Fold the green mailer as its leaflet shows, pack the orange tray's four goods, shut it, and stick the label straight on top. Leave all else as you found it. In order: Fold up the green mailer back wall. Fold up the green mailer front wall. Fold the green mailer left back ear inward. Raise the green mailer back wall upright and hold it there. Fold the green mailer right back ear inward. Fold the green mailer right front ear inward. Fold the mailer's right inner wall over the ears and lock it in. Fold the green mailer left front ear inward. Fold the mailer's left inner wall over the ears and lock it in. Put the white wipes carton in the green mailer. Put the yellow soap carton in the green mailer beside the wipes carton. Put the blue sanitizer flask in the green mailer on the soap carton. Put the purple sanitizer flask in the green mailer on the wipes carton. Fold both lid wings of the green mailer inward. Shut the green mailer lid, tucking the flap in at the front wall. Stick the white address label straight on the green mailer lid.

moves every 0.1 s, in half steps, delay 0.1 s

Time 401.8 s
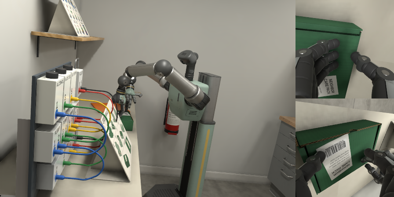C512 R481624716504581441524442422069t500456645i523602629m500543647r477601630e492557832 L461628681485599496405485474020t500520645i523483647m500482646r477483646e528537639

hold
hold
R501500492489498501500 L504526501i500494502
R500500494484498499500 L504528501r500490503
R499500496478498497500t500511500 L504530501
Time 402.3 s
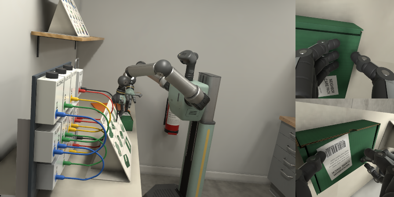C512 R481624716504578438523439425069t500457645i523602629m500543647r477601630e494560835 L461628681485599496405485474019t500520645i523483646m500483646r477483646e528537639

R499500497476498497500
R497500497476498497500 Li500493503m500493503r500489504
R497500495478498497500 Li500492503r500488504
R497498495480498498500t500509500
R497498495480498498500t500508500 Li500491503m500492504r500487504
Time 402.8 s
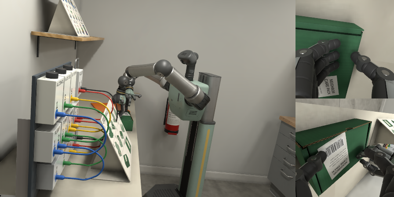C512 R480623718507567426521427435068t500458645i523602629m500543647r477601630e499568844 L461628681485599496405485474019t500520645i523484646m500483646r477484646e527537639

R497500495482498498500
R498500493486498498500t500507500 Lm500491504
R499500491490498499500 Li500490503r500486504
Rt500506500
hold
